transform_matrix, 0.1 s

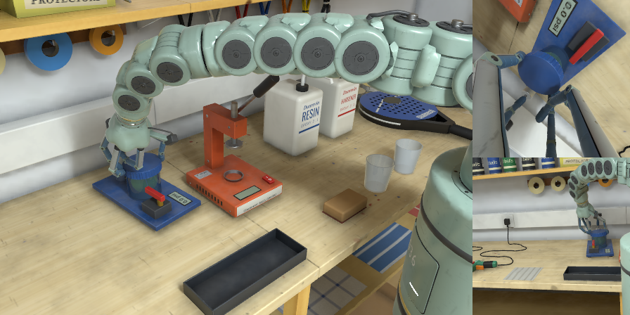R 739 -266 102, 28 -41 -87, 82 57 0, 60, tips 0 -90 189, -33 11 144, 5 7 192, -6 8 192, -62 -20 192. Camera 422 599 638, 5 -87 -49, -100 -7 1
matrix: -0.491 0.824 0.282 0.739 0.714 0.566 -0.411 -0.266 -0.499 0.000 -0.867 0.102; gripper: 0.060; thumb: 0.000 -0.090 0.189; index: -0.033 0.011 0.144; middle: 0.005 0.007 0.192; ring: -0.006 0.008 0.192; little: -0.062 -0.020 0.192

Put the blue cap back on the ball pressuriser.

matrix: -0.472 0.839 0.271 0.739 0.727 0.545 -0.418 -0.267 -0.499 0.000 -0.867 0.100; gripper: 0.045; thumb: 0.000 -0.059 0.193; index: -0.033 0.010 0.144; middle: -0.007 -0.009 0.182; ring: 0.003 -0.005 0.185
